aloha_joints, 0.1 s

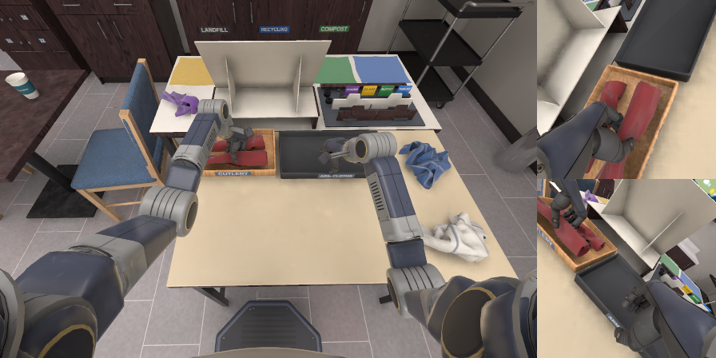R joints 35 27 -42 88 22 -71 -5, 558 -194 107, 0 0 -100, 97 25 0, 36, tips 15 22 124, 21 72 125, 4 72 126, -12 73 122, -28 75 109. L joints -4 53 -9 34 14 -71 -22, 633 115 50, -30 16 -94, -82 47 34, 0, tips 17 -39 123, 21 -55 125, 4 -54 124, -13 -52 123, -28 -52 110. Torso joints 708. Base. Head 0 56. Camera 106 -1 706, 56 0 -83, 0 -100 0
[-0.069, 0.932, -0.154, 0.585, 0.245, -1.232, -0.384, 0.00, 0.017, -0.039, 0.123, 0.021, -0.055, 0.125, 0.004, -0.054, 0.124, -0.013, -0.052, 0.123, -0.028, -0.052, 0.110, 0.605, 0.477, -0.731, 1.537, 0.384, -1.243, -0.083, 0.37, 0.015, 0.022, 0.124, 0.021, 0.072, 0.125, 0.004, 0.072, 0.126, -0.012, 0.073, 0.122, -0.028, 0.075, 0.109, 0.708, 0.000, 0.000, 0.000, 0.000, 0.979]

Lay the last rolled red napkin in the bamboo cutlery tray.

[-0.069, 0.920, -0.154, 0.576, 0.242, -1.182, -0.391, 0.00, 0.017, -0.052, 0.118, 0.020, -0.047, 0.122, 0.005, -0.051, 0.123, -0.013, -0.050, 0.122, -0.028, -0.052, 0.110, 0.605, 0.477, -0.731, 1.537, 0.385, -1.243, -0.083, 0.37, 0.015, 0.022, 0.124, 0.021, 0.072, 0.125, 0.004, 0.072, 0.126, -0.012, 0.072, 0.122, -0.028, 0.074, 0.109, 0.708, 0.000, 0.000, 0.000, -0.001, 0.979]
